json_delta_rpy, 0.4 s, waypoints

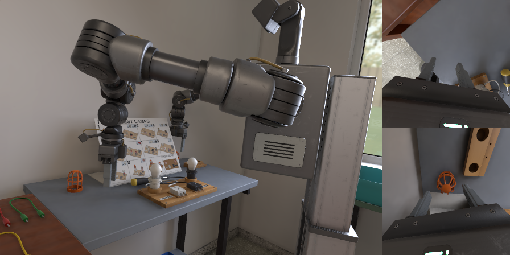R 579 -518 96, 0 0 -100, -99 11 0, 76. L 531 159 116, 0 0 -100, 35 -94 0, 50. Base. Camera 62 834 403, 30 -95 -12, -95 -31 9

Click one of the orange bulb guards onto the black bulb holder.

{"right": {"position": {"x": -0.2, "y": -2.2, "z": -79.4}, "rotation": {"roll": 0.2, "pitch": -0.2, "yaw": -0.1}}, "left": {"position": {"x": 0.0, "y": 0.1, "z": 0.1}, "rotation": {"roll": 0.0, "pitch": -0.1, "yaw": 0.0}}}
